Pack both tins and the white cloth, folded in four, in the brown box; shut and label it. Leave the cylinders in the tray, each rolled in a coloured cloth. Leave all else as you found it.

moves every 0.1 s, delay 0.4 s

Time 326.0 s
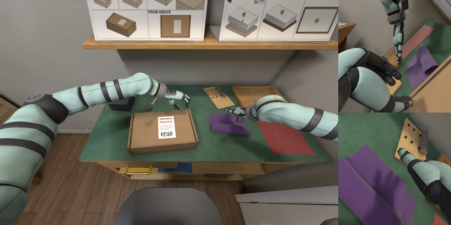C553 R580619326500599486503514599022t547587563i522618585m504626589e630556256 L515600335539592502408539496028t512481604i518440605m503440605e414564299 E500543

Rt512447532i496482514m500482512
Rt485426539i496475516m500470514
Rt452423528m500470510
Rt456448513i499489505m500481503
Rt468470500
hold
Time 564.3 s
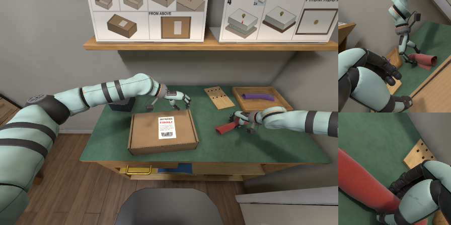C553 R588632333499600502466498594024t512516605i518551606m504553606e627542262 L516601335539592502408539497028t512481604i518440605m503440605e414564299 E500543

hold
hold
hold
hold
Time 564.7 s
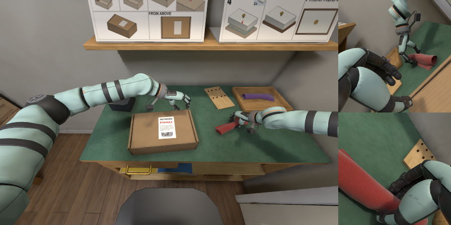C553 R588632333499600502466498594024t512515605i517551606m504552606e627542262 L516601335539592502408539497028t512481604i518440605m503440605e414564299 E500543

hold
hold
hold
hold
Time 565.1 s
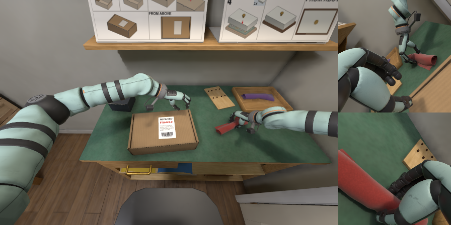C553 R588632333499600502466498594024t512515605i517551606m504553606e627542262 L516601335539592502408539497028t512481604i518440605m503440605e414564299 E500543

hold
hold
hold
hold
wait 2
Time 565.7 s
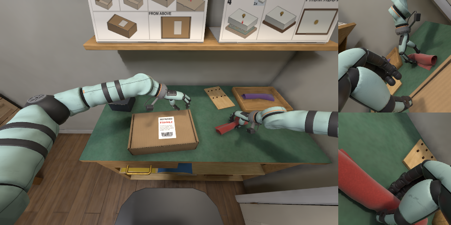C553 R588632333499600502466498594024t512515605i517551606m504553606e627542262 L516601335539592502408539497028t512481604i518440605m503440605e414564299 E500543

hold
hold
hold
hold
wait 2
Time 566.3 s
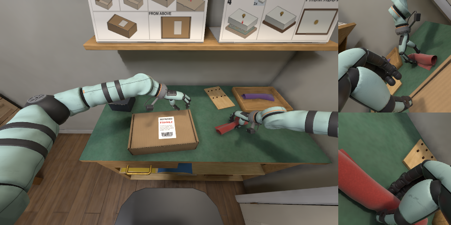C553 R588632333499600502466498594024t512515605i517551606m504553606e627542262 L516601335539592502408539497028t512481604i518440605m503440605e414564299 E500543

hold
hold
hold
hold
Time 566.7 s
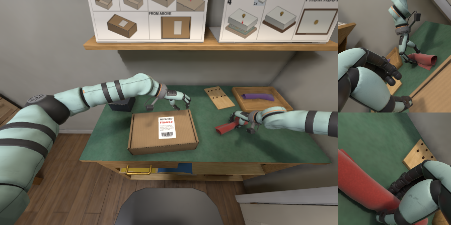C553 R588632333499600502466498594024t512515605i517551606m504553606e627542262 L516601335539592502408539497028t512481604i518440605m503440605e414564299 E500543

hold
hold
hold
hold
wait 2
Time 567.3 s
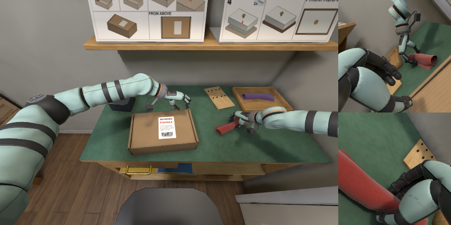C553 R588632333499600502466498594024t512515605i517551606m504552606e627542262 L516601335539592502408539497028t512481604i518440605m503440605e414564299 E500543

hold
hold
hold
hold
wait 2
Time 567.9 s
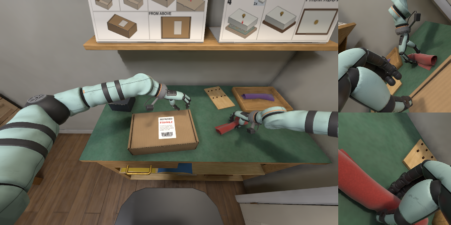C553 R588632333499600502466498594024t512515605i517551606m504552606e627542262 L516601335539592502408539497028t512481604i518440605m503440605e414564299 E500543

hold
hold
hold
hold
hold
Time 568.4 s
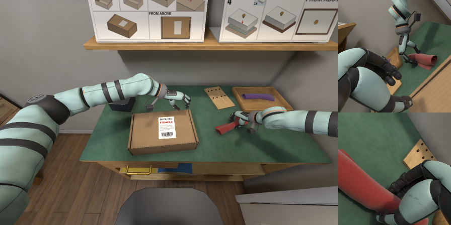C553 R588632333499600502466498594024t512515605i517551606m504552606e627542262 L516601335539592502408539497028t512481604i518440605m503440605e414564299 E500543

hold
hold
hold
hold
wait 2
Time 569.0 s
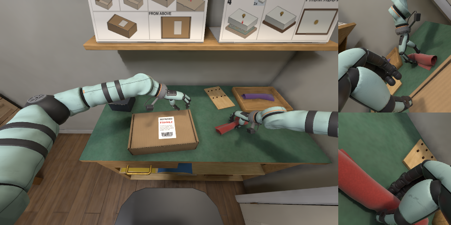C553 R588632333499600502466498594024t512515605i517551606m504552606e627542262 L516601335539592502408539497028t512481604i518440605m503440605e414564299 E500543

hold
hold
hold
hold
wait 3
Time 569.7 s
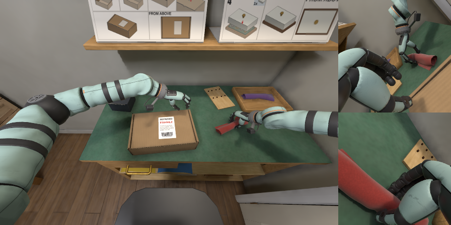C553 R588632333499600502466498594024t512515605i517551606m504552606e627542262 L516601335539592502408539497028t512481604i518440605m503440605e414564299 E500543

hold
hold
hold
hold
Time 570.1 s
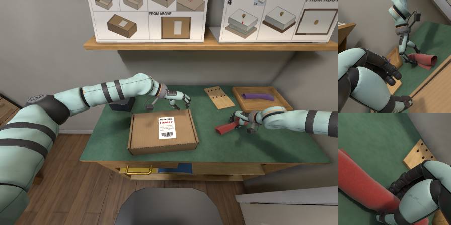C553 R588632333499600502466498594023t512515605i517551606m504552606e627542262 L516601335539592502408539497028t512481604i518440605m503440605e414564299 E500543

hold
hold
hold
hold
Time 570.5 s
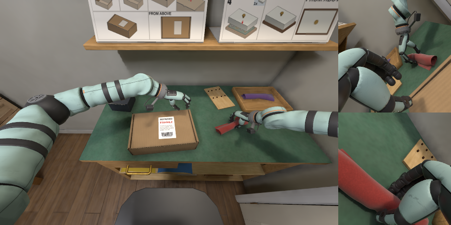C553 R588632333499600502466498594023t512515605i517551606m504552606e627542262 L516601335539592502408539497028t512481604i518440605m503440605e414564299 E500543

hold
hold
hold
hold
hold
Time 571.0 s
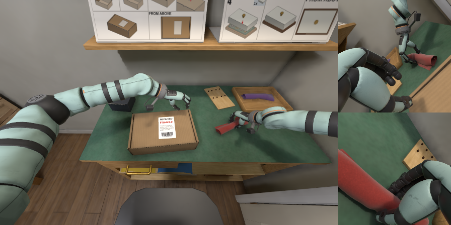C553 R588632333499600502466498594023t512515605i517551606m504552606e627542262 L516601335539592502408539497028t512481604i518440605m503440605e414564299 E500543

hold
hold
hold
hold
